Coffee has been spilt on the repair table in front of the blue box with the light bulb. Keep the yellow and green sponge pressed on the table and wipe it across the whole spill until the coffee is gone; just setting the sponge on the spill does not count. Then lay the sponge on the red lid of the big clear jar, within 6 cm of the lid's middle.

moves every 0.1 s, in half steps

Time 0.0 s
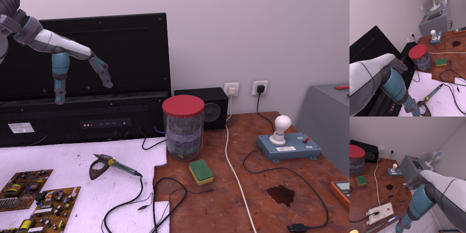C532 R552531277500600500566500575119t521486652i530630654m506630655e566534162 L433552371500600500433500426119t522514652i530370654m506370654e316553369

hold
L514510497500502500500t500497501i500503501m500504500
L537524493500504500500t500493501i500507501m500507500
L565540489500508500500t500490501i500510501m500510500
L586552487500512500500t500489500i500510500m500511500
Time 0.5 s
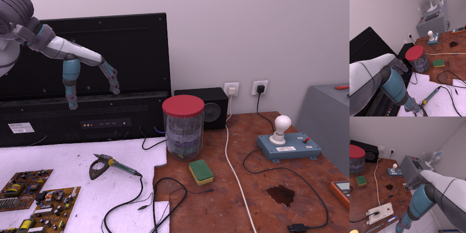C532 R552531277500600500566500575119t521486652i530630654m506630655e566534162 L442557369500600500430500428105t522505653i530380655m506379654e320554372

L596560485500516500500t500490500i500510500m500511500
L599564485500518500500i500509500m500510500e569516532
L597562487501520499500t500490501m500504500
L597562487501520499500t500498500i500499500
L597564490501522499500t500498500i500501500m500502500
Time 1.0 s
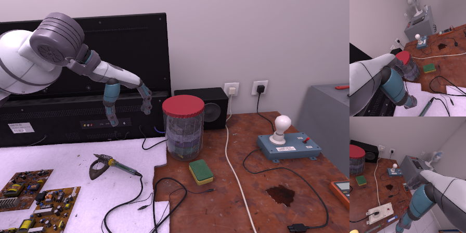C532 R552531277500600500566500575119t521486652i530630654m506630655e566533162 L466573365499600500420499441085t522494654i530389655m506389654e339558380

L599564494500522497500t500493500i500506500m500504500
L598566498499522499500t500480500i500514500m500508500e571528517
L596566499499522499500t500501500i500499500m500501500
L596564502501520499500i500495500m500498500
L597566508503520497500
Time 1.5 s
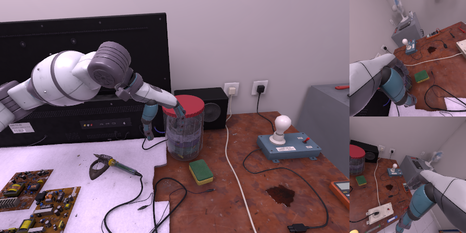C532 R552531277500600500566500575119t521486652i530630654m506630655e566534162 L488587365499600499411499455076t522489654i530393655m506392654e358566385

L595570512501518499500
L593570515500516497500e569534502
L587574518500512497500e564536499
L578582518500508497500e551538498
L562594519501504499500e542544496
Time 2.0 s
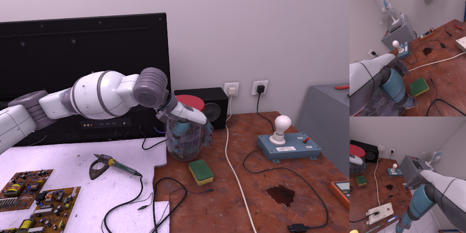C532 R552531277500600500566500575119t521486652i530630654m506630655e566534162 L512608368499600499406499467082t522493654i530391655m506391654e376575385

L545600520e525546493
L526592519e508540494
L512574517
L502546510
L500520503
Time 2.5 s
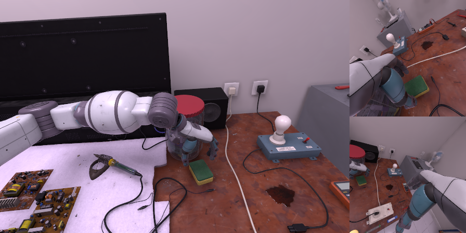C532 R552531277500600500566500575119t521486652i530630654m506630655e566534162 L517626372499600500405499467082t522493654i530391655m506391654e379584384

hold
hold
L499500501
hold
hold
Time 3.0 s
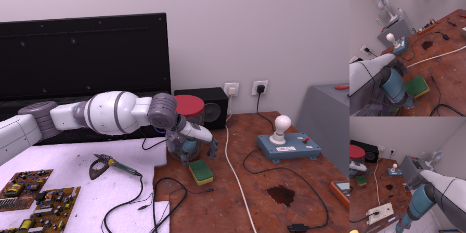C532 R552531277500600500566500575119t521486652i530630654m506630655e566534162 L517626372500600500405500467082t522493654i530391655m506391654e379584384

L501512501
L503530500
L503548500
L503554500
L501550501
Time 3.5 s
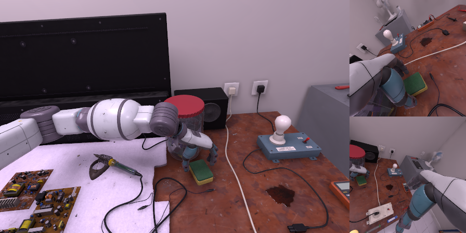C532 R552531277500600500566500575119t521486652i530630654m506630655e566534162 L518635372500600500405500467082t522493654i530391655m506391654e379588383

L500540500
L500522500
L500510500
hold
hold
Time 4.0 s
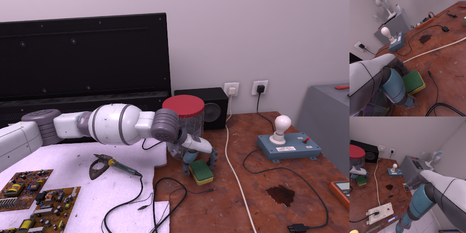C532 R552531277500600500566500575119t521486652i530630654m506630655e566534162 L518640372500600500405500467082t522493654i530391655m506391654e379591382

hold
Lt500498500m500502500
Lt500495500i500504500m500506500
Lt500492500i500507500m500509500
Lt500490500i500510500m500510500
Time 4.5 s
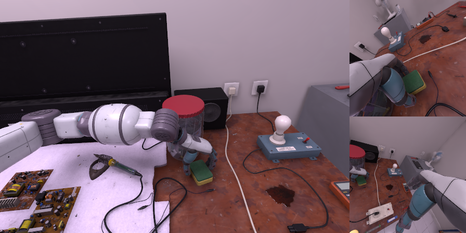C532 R552531277500600500566500575119t521486652i530630654m506630655e566534162 L518639372500600500405500467073t522489654i530395655m506396654e379591382

Lt500490500i500511500m500511500
Lt500490500i500511500m500505500
Li500505500m500505500
Lt499498500i500505500m500504500
Lt500497500
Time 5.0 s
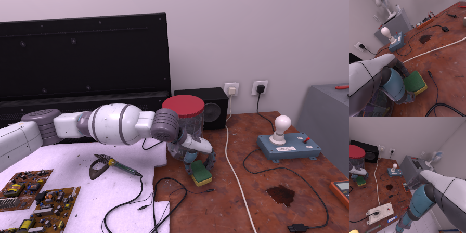C532 R552531277500600500566500575119t521486652i530630654m506630655e566534162 L518639372500600500405500467052t521480654i530406655m506407655e379591382

Lt500498499i500503499m500501499
Lt500493499i500505499m500502499
Lt500493499i500506499
L500496500
L504478498t500494499m500502500e504482504
